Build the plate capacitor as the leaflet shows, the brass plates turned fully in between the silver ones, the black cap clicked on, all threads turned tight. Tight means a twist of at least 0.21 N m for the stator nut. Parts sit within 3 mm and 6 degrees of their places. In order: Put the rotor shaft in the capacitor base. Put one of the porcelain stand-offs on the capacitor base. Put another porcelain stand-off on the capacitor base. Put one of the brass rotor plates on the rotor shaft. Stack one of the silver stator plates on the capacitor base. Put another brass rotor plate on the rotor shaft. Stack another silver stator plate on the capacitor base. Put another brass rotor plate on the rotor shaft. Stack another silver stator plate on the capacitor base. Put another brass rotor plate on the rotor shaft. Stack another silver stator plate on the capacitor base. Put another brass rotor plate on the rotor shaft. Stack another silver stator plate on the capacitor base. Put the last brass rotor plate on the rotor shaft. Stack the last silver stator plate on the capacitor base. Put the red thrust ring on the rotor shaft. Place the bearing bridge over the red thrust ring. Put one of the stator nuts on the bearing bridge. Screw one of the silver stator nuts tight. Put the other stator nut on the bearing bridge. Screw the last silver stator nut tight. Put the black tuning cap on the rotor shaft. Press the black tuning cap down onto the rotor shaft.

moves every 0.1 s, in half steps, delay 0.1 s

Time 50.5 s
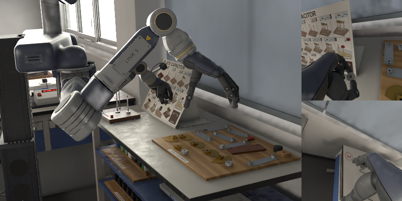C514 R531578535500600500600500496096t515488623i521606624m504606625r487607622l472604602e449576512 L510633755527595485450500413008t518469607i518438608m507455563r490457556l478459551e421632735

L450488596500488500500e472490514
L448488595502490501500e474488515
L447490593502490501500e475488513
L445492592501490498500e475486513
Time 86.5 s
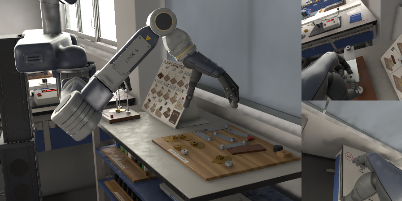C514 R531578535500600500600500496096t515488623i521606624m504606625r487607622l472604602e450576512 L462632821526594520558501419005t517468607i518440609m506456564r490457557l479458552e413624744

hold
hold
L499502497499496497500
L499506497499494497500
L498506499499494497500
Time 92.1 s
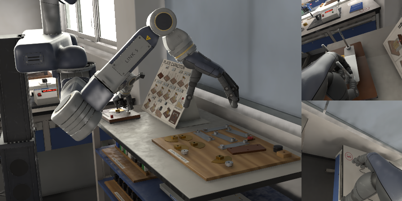C514 R531578535500600500600500496096t515488623i521606624m504606625r487607622l472604602e450576512 L462657821522596518561500421005t518468607i518440608m506455565r490457558l479458552e413631737

Lt500498499r500501500
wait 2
Lt500499499i501503499
L498498499t500500499i500501500r500499500
Lt500502500i500498500
Lt500503500i500497500
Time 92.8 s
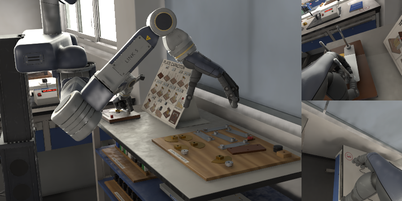C514 R531578535500600500600500496096t515488623i521606624m504606625r487607622l472604602e450576512 L462658821522596518561500421006t518469606i518440608m506455565r490458558l479458552e413632736

Lt500504500i500496499
Lt499507500i499492500m500501502r500501502l500501502
Li499492500m500501505r500502504l500502504
Lm500501507r499500504l500501503
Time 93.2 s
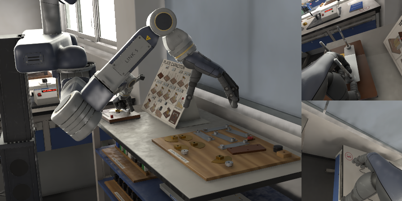C514 R531578535500600500600500496096t515488623i521606624m504606625r487607622l472604602e450576512 L462658821522596518561500421015t518475607i518433608m506456566r490458559l479459553e413632736

Lm500500506r499499504l500500503
Lm500500504r500500502l500500503
Lr500500502l500500502
Lm500500501l500500502
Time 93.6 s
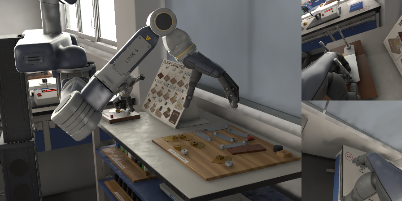C514 R531578535500600500600500496096t515488623i521606624m504606625r487607622l472604602e450576512 L462658821522596518561500421019t517477607i517429608m506457573r490458563l478460558e413632736

L498482499r500501501
L498454499m500500501r500501501
L500424500r500501501l501501501
L500402500r500501501e506466535
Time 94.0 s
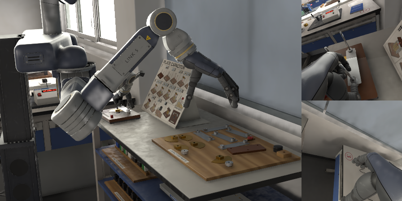C514 R531578535500600500600500496096t515488623i521606624m504606625r487607622l472604602e450576512 L462651821522596518561500421019t517477607i517429608m506457574r490459565l478460559e413631737

L506398492e507462538
L516406479500502500500e514466532
L530432465500512500500e514480517
L542466453500526500500e506498501
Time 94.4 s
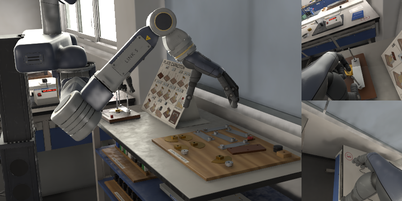C514 R531578535500600500600500496096t515488623i521606624m504606625r487607622l472604602e450576512 L465631818523596518560501420019t517477607i517429608m506457574r490460566l479461560e416624745

L551490442500536500500
L557502433500538500500
L564506427498538499500
L566506424498538499500e507516483
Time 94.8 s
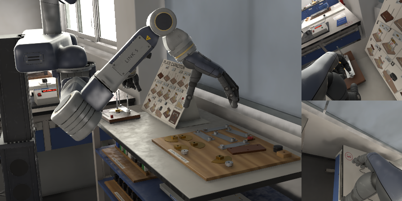C514 R531578535500600500600500496096t515488623i521606624m504606625r487607622l472604602e450576512 L477629804526596512537501407019t517477607i517429608m506457574r490460566l479461560e417626743

L562508422501538498500e505516485
L560508421501538498500e505516483
L556510422498538499500e509514484
L552510420498538499500e509514484
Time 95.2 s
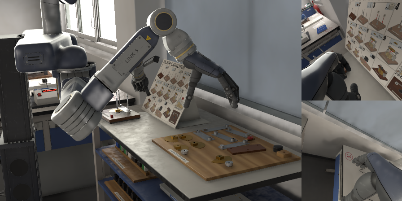C514 R531578535500600500600500496096t515488623i521606624m504606625r487607622l472604602e450576512 L491631786529596504509501400019t517477607i517429608m506457574r490460566l479461560e418629739

L551512417499538497500e507514483
L549512417499538497500
L545512417498538499500
L542514413498538499500
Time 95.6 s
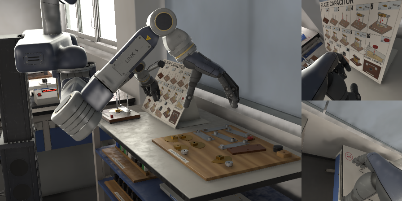C514 R531578535500600500600500496096t515488623i521606624m504606625r487607622l472604602e450576512 L502633768529595495481501402019t517477607i517429608m506457574r490460566l479461560e420633735

L538516412500538500500e503512484
L532518411500538500500e501512483
L526520409498536499500e500514480
L523520406498536499500e499516478
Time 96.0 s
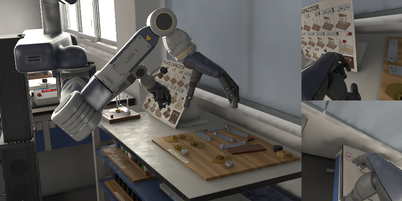C514 R531578535500600500600500496096t515488623i521606624m504606625r487607622l472604602e450576512 L510637747526596487453500411019t517477607i517429608m506457574r490460566l479461560e421635731

L518522403498538499500e498516475
L514524402499538497500e494516473
L510526402498538499500
L506526400498538499500
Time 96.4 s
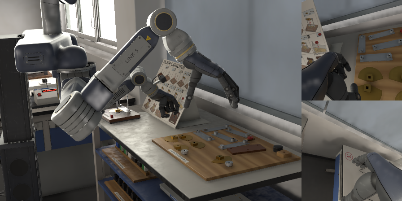C514 R531578535500600500600500496096t515488623i521606624m504606625r487607622l472604602e450576512 L514643725522595479431500428019t517477607i517429608m506457574r490460566l479461560e420639726

L506524405498538499500
L506522415498538499500e499506487
L506524426498534499500e499504493
L504526436500530500500e498504490
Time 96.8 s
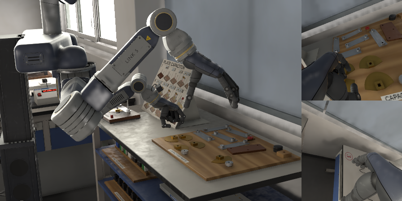C514 R531578534500600500600500496096t515488623i521606624m504606625r487607622l472604602e450576512 L515648705515595473413500451019t517477607i517429608m506457574r490460566l479461560e419642721

L501532446500522500500e495508482
L501542457e487514470
L499536471
L498516488
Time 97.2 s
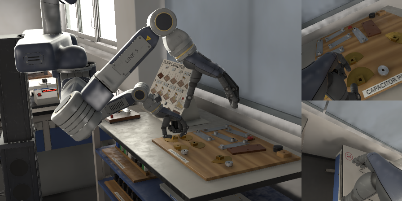C514 R531578535500600500600500496096t515488623i521606624m504606625r487607622l472604602e450576512 L516656694511595472407500462019t517477607i517429608m506457574r490460566l479461560e418643717

hold
hold
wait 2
L497500503
L496500505
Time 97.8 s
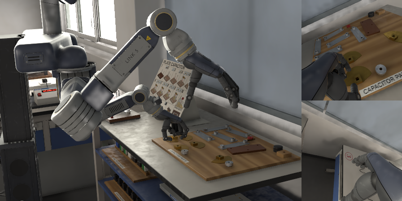C514 R531578535500600500600500496096t515488623i521606624m504606625r487607622l472604602e450576512 L516657693511595472408500462019t517477607i517429608m506457574r490460566l479461560e417644715

hold
hold
hold
L503514493
L507528483500502500500
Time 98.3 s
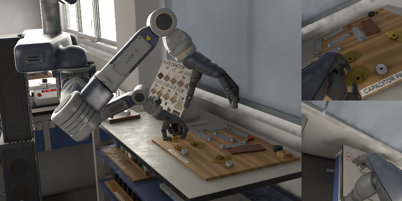C514 R531578535500600500600500496096t515488623i521606624m504606625r487607622l472604602e450576512 L516657693511595472408500462019t517477607i517429608m506457574r490460566l479461560e417644714

L505534485
L501532494
L498518499
hold
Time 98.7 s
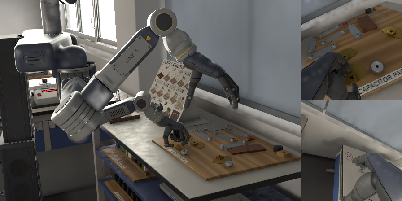C514 R531578534500600500600500496096t515488623i521606624m504606625r487607622l472604602e450576512 L517664690511595472407499463019t517477607i517429608m506457574r490460566l479461560e416646710

hold
hold
Lt500495500i500505500
hold
Li500505500
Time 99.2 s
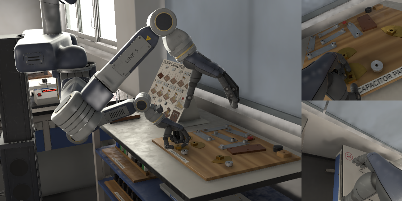C514 R531578535500600500600500496096t515488623i521606624m504606625r487607622l472604602e450576512 L517665690511595472407500463018t517476607i517430608m506457574r490460566l479461560e415646710

Lt500498500i500505500
Li501505500
Lt501498500i501506500
L497500501t500497500i500500499
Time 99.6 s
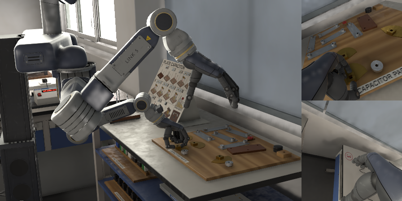C514 R531578535500600500600500496096t515488623i521606624m504606625r487607622l472604602e450576512 L517665690511595472407500463010t517472607i518436608m506457574r490460566l479461560e415646710

Lt500499499i500502498m500500499
Lt500496498i501505497m500500497r500500498l500500498
Lt500494496i501509496r500500497l501500497
Lm500500497r500500497
Lt501493497i502509497m500500497r500500497l501499497
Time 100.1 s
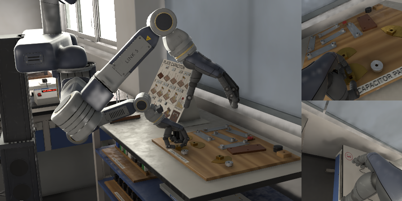C514 R531578535500600500600500496096t515488623i521606624m504606625r487607622l472604602e450576512 L517665690511595472407500463008t517471606i518438608m506457572r490460563l479461557e415646710

Lm500500497r500500497
Lm500500497l500500498
Li501509496m500500497r500500497l500500498
L497484501
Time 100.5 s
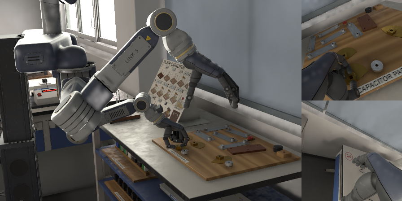C514 R531578535500600500600500496096t515488623i521606624m504606625r487607622l472604602e450576512 L517665690511595472407500463008t518470607i519438608m506457568r490460560l479460555e415646710

L497458501m500500497r500499497l500499498
L490438518e521486542
L478430541498496499500e509486541
L467438562498488499500m500499498r500499499l500499499e493490525
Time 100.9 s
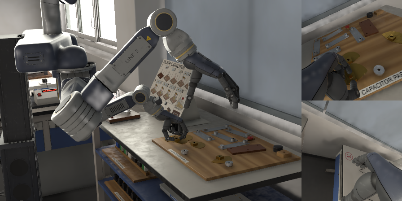C514 R531578534500600500600500496096t515488623i521606624m504606625r487607622l472604602e450576512 L516655693511595472407500462008t518470607i518438609m506457565r490459557l479459552e418644715

L459454574500478500500e481498505
L456466581500472500500e475504492
L452472586500472500500m500499499r499499499l500499499e474504491
L450476590500474500500e476502496
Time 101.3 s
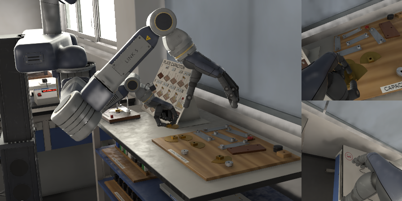C514 R531578535500600500600500496096t515488623i521606624m504606625r487607622l472604602e449576512 L508645709517595474415500447008t518470607i518438609m506456563r490458557l478459552e414644716

L452476590500474500500e480498502
L452476590500474500500e482494507
L450478591501476503500
L450478591501476503500
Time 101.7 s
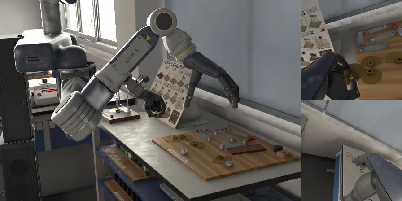C514 R531578535500600500600500496096t515488623i521606624m504606625r487607622l472604602e450576512 L498640729522595477427500431009t518470607i518438609m506455562r490458556l478458551e409644716

L452478590500476500500
L452478590500474500500
L450480590500474500500e482484527
L450480590500474500500e480482531
